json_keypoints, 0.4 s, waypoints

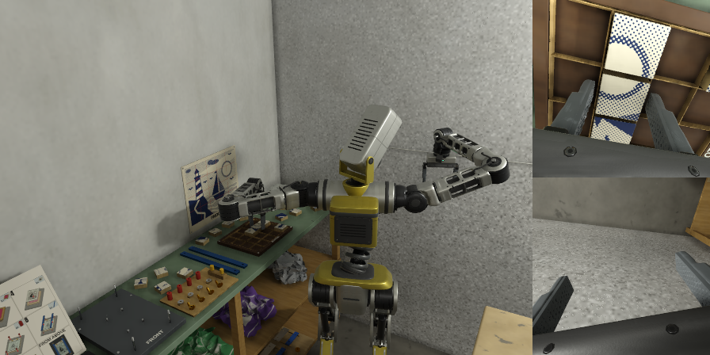R 313 -344 235, 0 0 -100, 0 100 0, 110. L 189 461 30, 0 0 -100, -34 -94 0, 56. Base. Camera -1494 -64 920, 90 25 -35, 25 -97 -6
{"right": {"points": [313.4, -344.2, 354.9, 313.3, -409.2, 235.0, 313.5, -279.2, 234.9]}, "left": {"points": [189.1, 461.2, 150.0, 176.2, 425.6, 30.0, 201.9, 497.0, 30.1]}, "base": [0.0, 0.0, 0.000]}

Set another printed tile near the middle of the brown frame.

{"right": {"points": [312.9, -344.6, 354.8, 312.8, -409.6, 234.9, 313.0, -279.6, 234.8]}, "left": {"points": [188.1, 461.0, 153.5, 176.2, 425.1, 33.4, 201.2, 496.7, 33.5]}, "base": [-0.4, 0.0, 0.000]}
